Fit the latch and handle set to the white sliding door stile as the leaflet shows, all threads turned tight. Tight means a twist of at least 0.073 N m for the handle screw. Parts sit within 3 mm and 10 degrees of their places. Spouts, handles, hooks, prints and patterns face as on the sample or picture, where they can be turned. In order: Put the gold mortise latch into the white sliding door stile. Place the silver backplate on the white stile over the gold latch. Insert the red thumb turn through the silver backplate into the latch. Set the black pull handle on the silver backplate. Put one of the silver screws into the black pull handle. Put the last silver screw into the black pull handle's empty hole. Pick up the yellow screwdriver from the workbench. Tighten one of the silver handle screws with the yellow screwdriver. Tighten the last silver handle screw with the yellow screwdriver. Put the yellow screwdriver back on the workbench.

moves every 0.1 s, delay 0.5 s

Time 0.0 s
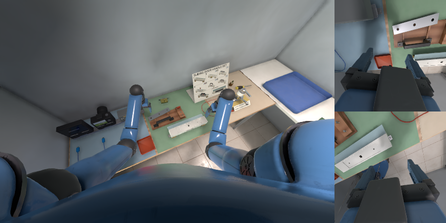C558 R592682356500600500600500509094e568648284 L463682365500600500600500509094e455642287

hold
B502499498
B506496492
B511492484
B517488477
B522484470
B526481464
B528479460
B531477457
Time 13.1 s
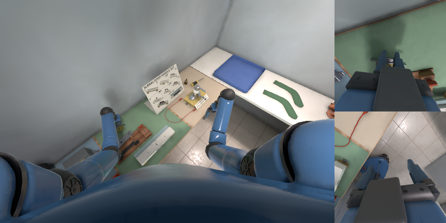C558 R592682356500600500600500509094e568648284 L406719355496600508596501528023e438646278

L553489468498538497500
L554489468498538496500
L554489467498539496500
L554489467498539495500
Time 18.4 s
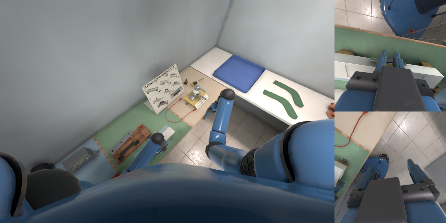C558 R592682356500600500600500509094e568648284 L497720302507600493430500429023e447652240

hold
L499500500500500500500
hold
hold
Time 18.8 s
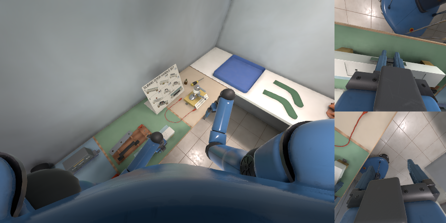C558 R592682356500600500600500509094e568648284 L495720303507599493430500429023e447652241

hold
L499500501500500500514
hold
hold
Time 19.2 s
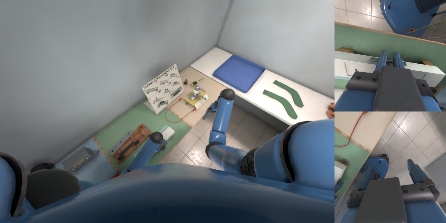C558 R592682356500600500600500509094e568648284 L495720303507599493430500429023e447652240

hold
hold
hold
hold
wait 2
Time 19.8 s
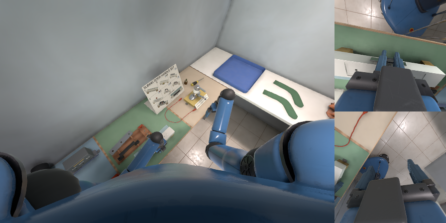C558 R592682356500600500600500509094e568648284 L495720303507599493430500429029e447652241

hold
L500500499
hold
hold
L501492498500499500522
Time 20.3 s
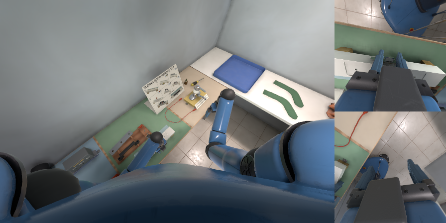C558 R592682356500600500600500509094e568648284 L495720303507599493430500429037e448652240

L503485497
L502481496500498500500
L496480497500495501500
L482482500500488502500
L467485504499481502500
L454490508499475503500
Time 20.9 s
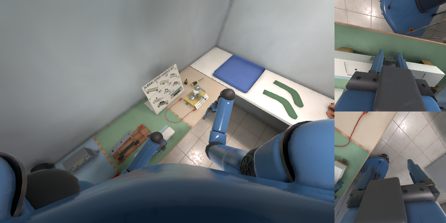C558 R592682356500600500600500509094e568648284 L496718302507599493430500429037e447652240

L445495511499471503500
L441498513500469503500
L441500513500469504500
L441500514500469504500
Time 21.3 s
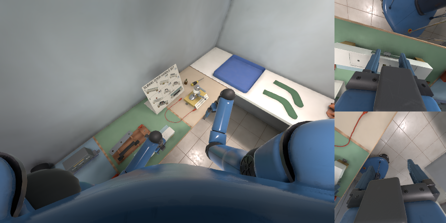C558 R592682356500600500600500509094e568648284 L493710302507600494437499422059e446652238

L441499514500469504500
L441499514500469504500
L441501514500468503500
L441503514501468503500
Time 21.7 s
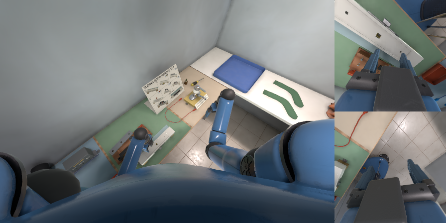C558 R592682356500600500600500509094e568648284 L470707306506600495474497403059e448652232

L442506513501467504500
L448513511501468503500
L458519509501472503500
L473519506501479502500
